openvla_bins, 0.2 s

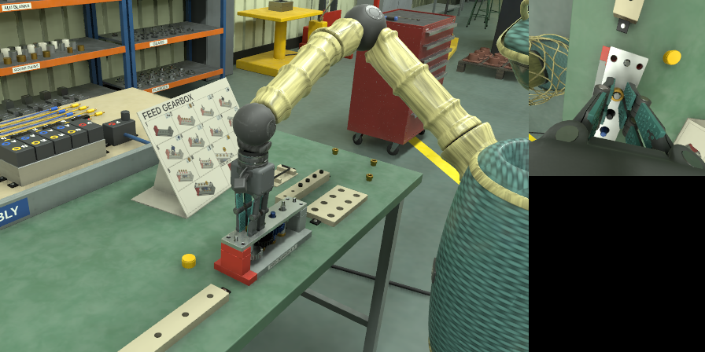R -30 104 1149, -4 90 43, -81 -29 52, 18. Base. Camera 1527, 4 -90 -44

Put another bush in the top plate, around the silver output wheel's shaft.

128 128 128 129 128 128 0 128 128 128
